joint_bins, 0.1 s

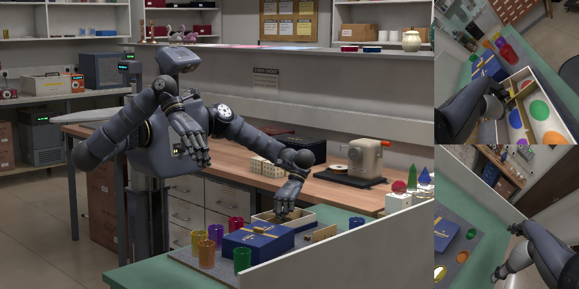R joints 85 54 -45 102 69 -102 36, 549 -308 356, 0 0 -100, 100 0 0, 96, tips 15 -12 123, 21 106 124, 4 106 125, -13 107 122, -28 104 102. L joints 45 41 -45 101 84 -78 -42, 493 139 60, 0 0 -100, -9 100 0, 0, tips 17 -41 124, 22 -53 123, 5 -51 120, -10 -40 66, -21 -39 59. Torso joints 692. Base. Camera 1796 -1343 737, -73 66 -21, 67 74 -1

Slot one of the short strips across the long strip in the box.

128 128 128 128 128 128 128 255 128 128 128 128 128 128 128 128 128 128 128 128 128 128 128 129 127 128 125 131 126 123 0 128 128 128 128 128 128 128 128 128 128 128 128 128 128 128 128 128 128 128
